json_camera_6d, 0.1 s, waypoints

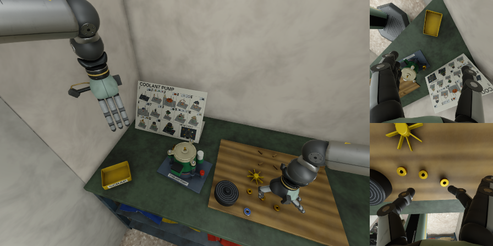R 361 311 673, 0 70 71, 96 19 -19, 70, tips 0 -45 145, 23 100 131, 0 43 146, -23 103 129. L -255 -40 593, 0 71 70, -51 -61 61, 126, tips 0 76 145, 23 -74 147, 0 -74 147, -23 -74 147. Base. Head -1 45. Camera 1619, 0 -70 -71
{"right": {"position": [0.361, 0.311, 0.673], "rotation": [0.271, -0.685, 0.676, 0.963, 0.193, -0.191], "gripper": 0.070, "thumb": [0.000, -0.045, 0.145], "index": [0.023, 0.100, 0.131], "middle": [0.000, 0.043, 0.146], "ring": [-0.023, 0.103, 0.129]}, "left": {"position": [-0.255, -0.040, 0.593], "rotation": [-0.861, 0.356, -0.363, -0.508, -0.608, 0.610], "gripper": 0.126, "thumb": [0.000, 0.076, 0.145], "index": [0.023, -0.074, 0.147], "middle": [0.000, -0.074, 0.147], "ring": [-0.023, -0.074, 0.147]}, "base": [0.000, 0.000, 0.000], "head": [-0.019, 0.786]}

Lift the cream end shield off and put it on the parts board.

{"right": {"position": [0.278, 0.250, 0.672], "rotation": [0.672, -0.528, 0.520, 0.741, 0.477, -0.473], "gripper": 0.070, "thumb": [0.000, -0.046, 0.144], "index": [0.023, 0.103, 0.128], "middle": [0.000, 0.043, 0.146], "ring": [-0.023, 0.103, 0.129]}, "left": {"position": [-0.255, -0.040, 0.594], "rotation": [-0.862, 0.356, -0.360, -0.506, -0.608, 0.612], "gripper": 0.126, "thumb": [0.000, 0.076, 0.145], "index": [0.023, -0.074, 0.147], "middle": [0.000, -0.074, 0.147], "ring": [-0.023, -0.074, 0.147]}, "base": [0.000, 0.000, 0.000], "head": [-0.018, 0.787]}
